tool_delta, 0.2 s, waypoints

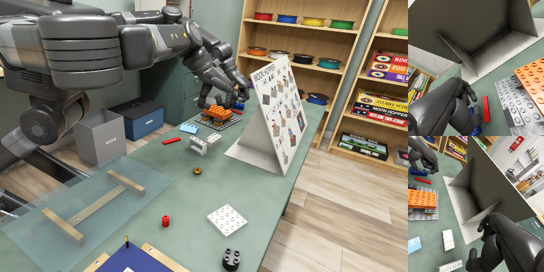R 59 276 658, 1 100 -1, 99 0 17, 24, tips 17 19 106, 16 74 108, 6 43 74, -10 40 66, -22 39 59. L 176 366 982, 0 100 0, -90 0 43, 1, tips 18 -35 106, 19 -58 107, 6 -44 71, -10 -41 63, -22 -40 57. Base. Camera 1173, 4 49 87, 100 -8 0

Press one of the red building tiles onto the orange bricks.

R500500500500500501499t500500501i500500500m500500499r500500500l501500499 L503496498500500472512t500508502i499491501m500501502r500500503l500500501 B500500500
